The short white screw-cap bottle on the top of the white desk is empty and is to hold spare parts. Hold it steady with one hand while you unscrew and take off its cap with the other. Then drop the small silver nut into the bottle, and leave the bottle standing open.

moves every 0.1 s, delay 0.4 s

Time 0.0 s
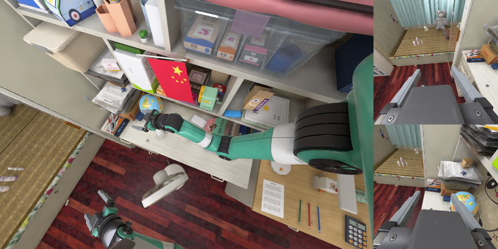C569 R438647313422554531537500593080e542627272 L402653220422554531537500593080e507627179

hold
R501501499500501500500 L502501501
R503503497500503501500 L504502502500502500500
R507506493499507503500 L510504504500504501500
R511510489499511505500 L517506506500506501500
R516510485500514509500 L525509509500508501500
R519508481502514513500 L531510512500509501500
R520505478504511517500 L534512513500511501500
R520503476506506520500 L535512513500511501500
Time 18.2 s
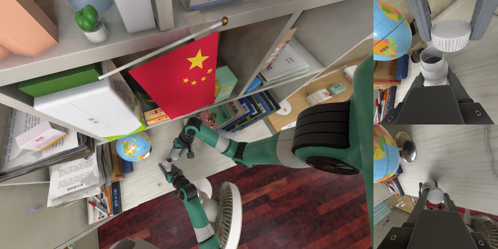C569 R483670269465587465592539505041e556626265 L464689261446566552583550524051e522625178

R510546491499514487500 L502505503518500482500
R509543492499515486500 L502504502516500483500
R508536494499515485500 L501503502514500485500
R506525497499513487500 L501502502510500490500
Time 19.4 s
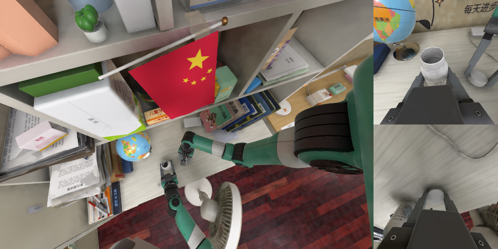C569 R493698266489595472594501466048e555626265 L466692263472557577594501534054e519625177

hold
hold
R500492500 L504495491499500499500
R501482501 L507492479498499499500
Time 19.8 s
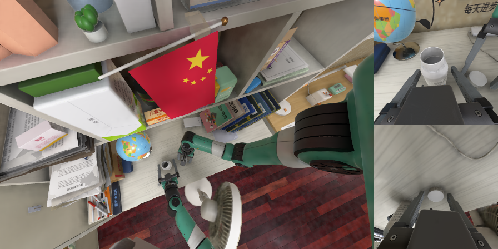C569 R493698266489595472594501466060e555626265 L466692263472557577594501533080e519625177

R503466504499501501500 L508491463495498497500
R506454507498502501520 L505494452493497497462
R508450513497502501500 L495497447492496496500
R510453516497502500500 L484499447492495496500
R509463515497502500500 L476501450492494496500
R507473512 L473504455491494497500
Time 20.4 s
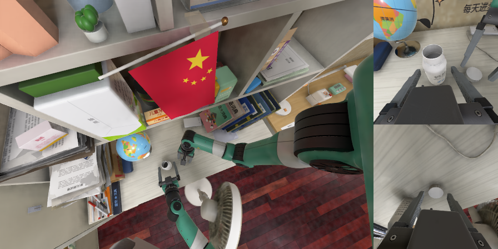C569 R494693266489595471594501466060e556626264 L468691257472559576594500534080e524626172

R505485507498501500500 L478507467493495497500
L484508480495496498500
R501498501 L492507492
L497504497
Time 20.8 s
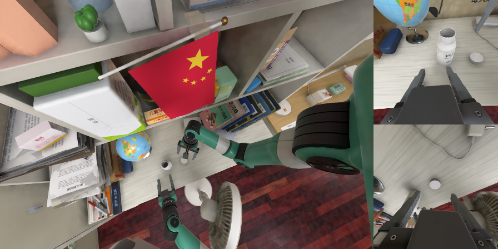C569 R496677271487594469593501463080e557626265 L464690240472567569592499539049e530626167

hold
hold
L499503501499500500500
L498507503
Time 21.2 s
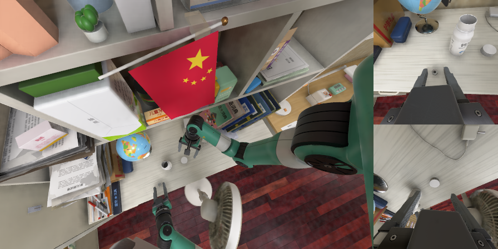C569 R498674273486593467593500462080e557626265 L458692231470572563590499543042e528626168

L496512505
L495516507
L495516506
L496512505
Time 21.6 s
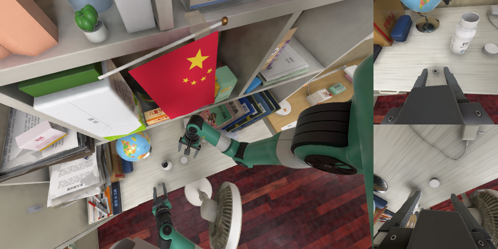C569 R498674273486593467593500462080e557626265 L458693231470573562590500544042e528626168

L498507503
hold
L500501500
L501501500499499500460
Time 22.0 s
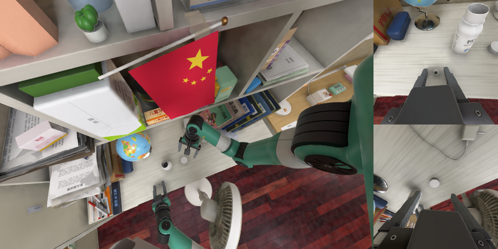C569 R498674273486593467593500462080e557626265 L456698233470573562590500543042e524626170

L501501500499499500460
L500500500500500500460
L500500500500500500460
hold
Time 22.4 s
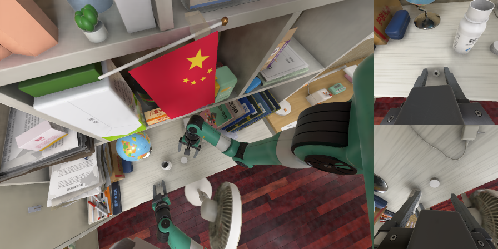C569 R498674273486593467593500462080e557626265 L456699233470573562590500544042e523626171

L500500500
L500499500
L501496500
L502490500
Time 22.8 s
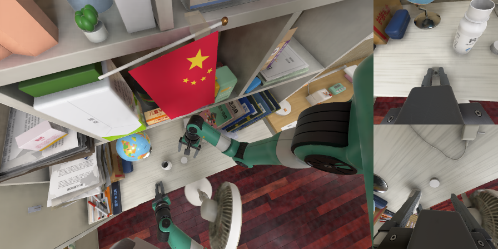C569 R498674273486593467593500462080e557626265 L456699233470573561590500544016e523626171

L506477504501499500500
L509464509502499501500
L514451515503498501500
L518445519504497501500
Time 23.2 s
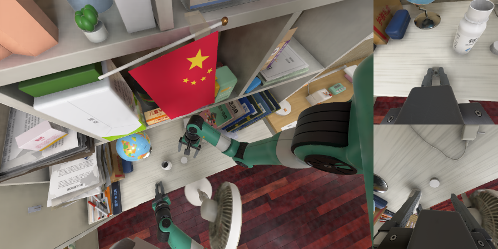C569 R498674273486593467593500462080e557626265 L456698233470573561590500544016e523626171

L519446523505497502500
L518451528505496502500
L515462535504496502500
L511473542503496502500
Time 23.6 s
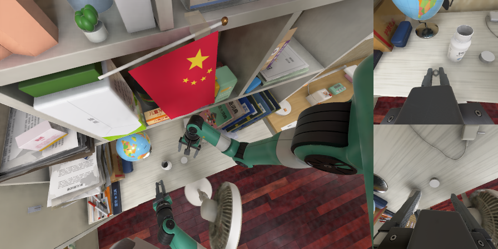C569 R498674273486593467593500462080e557626265 L460686236468572562589500546016e528626168

L508486545502496501500
L505496543501497501500
L503503531
L501505518500499500500
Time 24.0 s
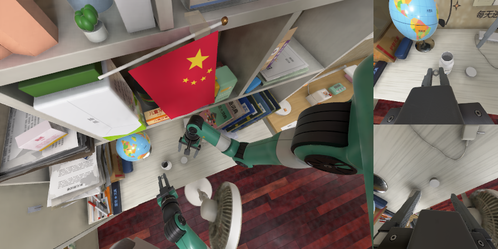C569 R498674273486593467593500462080e557626265 L465671246463569563587500550016e532626164

hold
hold
hold
hold
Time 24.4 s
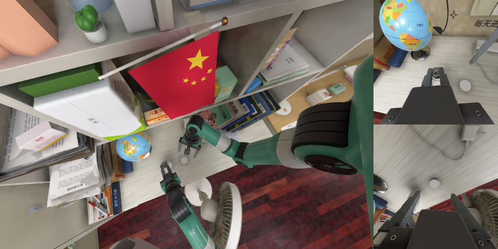C569 R498674273486594467593500462080e557626265 L467669259460567562585501553016e526626170

L500500500500500500520
hold
hold
hold
L502496497501500500500
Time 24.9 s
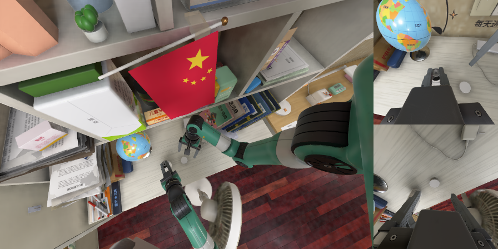C569 R498674273486593467593500462080e557626265 L467670260460568562585501553016e525626171

L506489491502500501500
L512478482504500503540
L518466471506500504540
L521461467506500504540
